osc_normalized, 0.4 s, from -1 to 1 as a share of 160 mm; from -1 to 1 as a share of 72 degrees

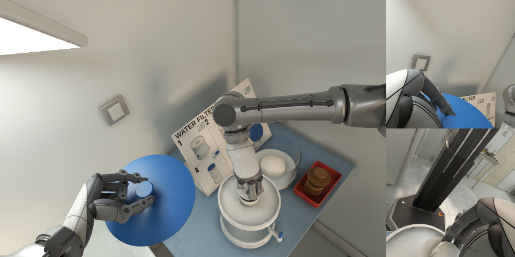R 614 -191 270, 0 0 -100, -92 40 0, 30, tips 15 26 134, 26 74 136, 7 73 135, -11 47 60. L 639 59 491, -7 -81 -59, -100 8 0, 14, tips 15 -29 133, 18 -72 135, 7 -49 68, -11 -46 60. Base. Camera 379 54 889, 61 -28 -74, -55 -83 -14

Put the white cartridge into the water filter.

[-0.001, 0.005, -0.300, 0.000, 0.000, 0.000, 0.70, 0.000, 0.000, 0.000, 0.000, 0.000, 0.000, 0.000, 0.000, 0.000, 0.000, 0.000, 0.000, 0.000, 0.000, 0.000, 0.000, 0.000, 0.000, 0.99, 0.000, 0.000, 0.000, 0.000, 0.000, 0.000, 0.000, 0.000, 0.000, 0.000, 0.000, 0.000, 0.000, 0.000, 0.000]
